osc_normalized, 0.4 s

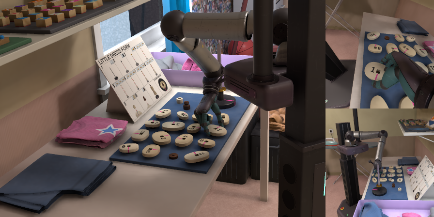R 320 116 31, -38 -14 -91, -34 94 0, 39, tips 15 9 125, 15 82 126, 6 44 72, -10 40 64, -21 39 57. Base. Camera -1131 863 783, 87 -33 -37, -38 -92 -7

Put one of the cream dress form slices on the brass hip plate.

[0.051, -0.044, 0.288, -0.002, 0.003, -0.147, 0.49, -0.001, 0.006, 0.000, -0.001, -0.008, 0.000, 0.000, 0.001, -0.029, 0.001, -0.002, -0.023, 0.001, 0.007, -0.016, 0.000, 0.000, 0.000]
